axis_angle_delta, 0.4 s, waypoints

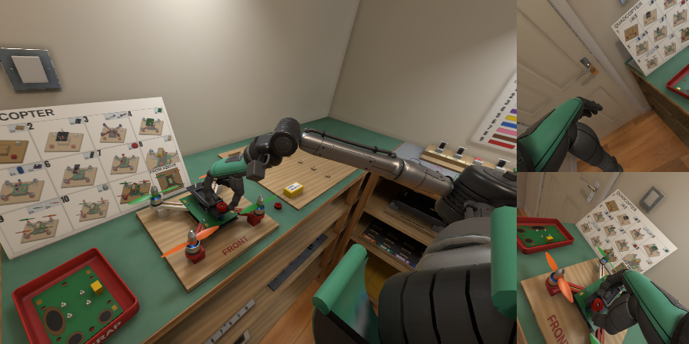R 436 -306 974, 7 2 -100, 90 43 7, 29, tips 15 25 125, 24 69 125, 6 69 125, -10 40 65, -22 40 57. L 432 286 1086, 1 0 -100, -100 1 -1, 96, tips 15 12 123, 21 -106 124, 4 -106 125, -13 -107 122, -28 -104 102. Base. Head -46 26. Camera 127 -66 1303, 56 -64 -52, -71 -70 10

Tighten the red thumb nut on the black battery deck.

right position: 0.1 -0.1 0.0; rotation: 0.02 0.01 1.00 46.0; gripper: 2.9; thumb: 0.0 0.0 0.0; index: 0.0 0.0 0.0; middle: 0.0 0.0 0.0; ring: 0.0 0.0 0.1; little: 0.0 0.0 0.2
left position: 0.0 0.0 0.0
base: 0.0 0.0 0.0
head: 0.1 0.0
